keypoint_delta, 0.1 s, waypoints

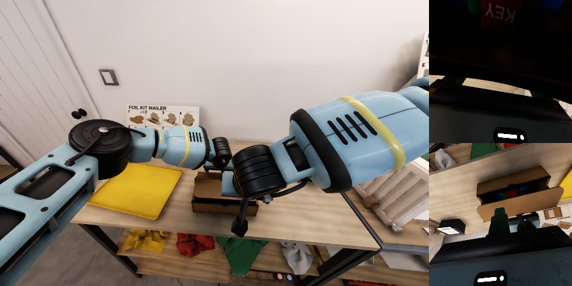R 76 358 258, 3 89 45, -100 -1 9, 0. L 28 484 465, 4 91 42, -100 1 9, 110. Base. Head 5 35. Camera 1403, 0 57 82, 100 0 0

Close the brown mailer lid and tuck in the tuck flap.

R503528510505499501496499501 L499505498500498502500499502 B500500500 E501500
